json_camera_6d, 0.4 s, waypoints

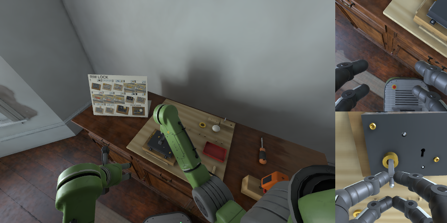R 24 132 705, 12 47 87, -88 -35 31, 4, tips 19 -9 146, 18 11 146, -18 7 146, -18 -5 147. L -202 241 518, -5 31 95, 99 -8 8, 58, tips 18 37 147, 18 -37 147, -18 -37 147, -18 37 147. Base. Camera 1694, 0 -68 -73
{"right": {"position": [0.024, 0.132, 0.705], "rotation": [-0.455, 0.808, -0.374, -0.882, -0.352, 0.312], "gripper": 0.004, "thumb": [0.019, -0.009, 0.146], "index": [0.018, 0.011, 0.146], "middle": [-0.018, 0.007, 0.146], "ring": [-0.018, -0.005, 0.147]}, "left": {"position": [-0.202, 0.241, 0.518], "rotation": [-0.104, -0.946, 0.306, 0.993, -0.084, 0.079], "gripper": 0.058, "thumb": [0.018, 0.037, 0.147], "index": [0.018, -0.037, 0.147], "middle": [-0.018, -0.037, 0.147], "ring": [-0.018, 0.037, 0.147]}, "base": [0.000, 0.000, 0.000]}

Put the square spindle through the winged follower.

{"right": {"position": [0.023, 0.142, 0.715], "rotation": [-0.454, 0.809, -0.374, -0.883, -0.352, 0.311], "gripper": 0.000, "thumb": [0.019, -0.002, 0.144], "index": [0.018, 0.001, 0.142], "middle": [-0.018, -0.002, 0.142], "ring": [-0.018, 0.006, 0.142]}, "left": {"position": [-0.202, 0.241, 0.518], "rotation": [-0.104, -0.946, 0.306, 0.993, -0.083, 0.080], "gripper": 0.058, "thumb": [0.018, 0.037, 0.147], "index": [0.018, -0.037, 0.146], "middle": [-0.018, -0.037, 0.147], "ring": [-0.018, 0.038, 0.147]}, "base": [0.000, 0.000, 0.000]}
